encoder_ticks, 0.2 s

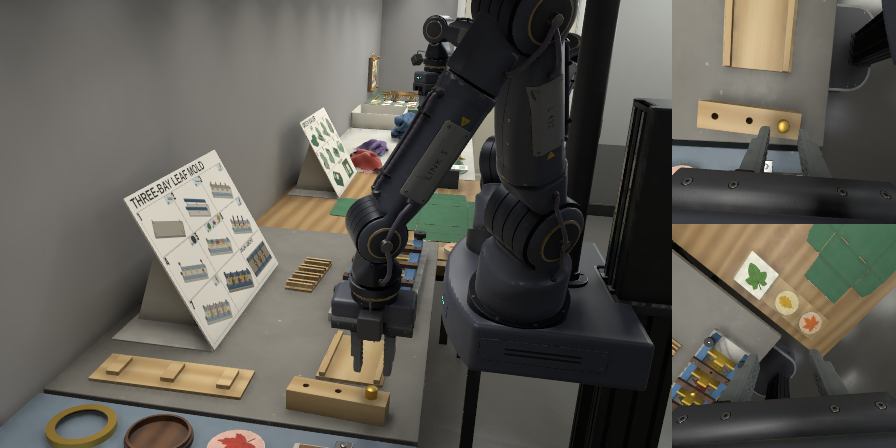R joints -58 -37 -68 87 -55 99 25, 242 -561 312, 0 0 -100, -71 -71 0, 57. L joints 37 13 2 131 -15 32 -115, 270 324 91, -1 -20 -98, -100 3 0, 32. Torso joints 589. Base. Camera 187 1147 570, 16 -94 -31, -98 -18 3
1393,1630,1279,3041,1424,3176,2333,57,2474,2197,2072,3539,1883,2411,742,32,589,0,0,2048

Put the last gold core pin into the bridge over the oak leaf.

1393,1630,1279,3041,1424,3176,2333,57,2470,2199,2072,3540,1881,2410,748,32,589,0,0,2048
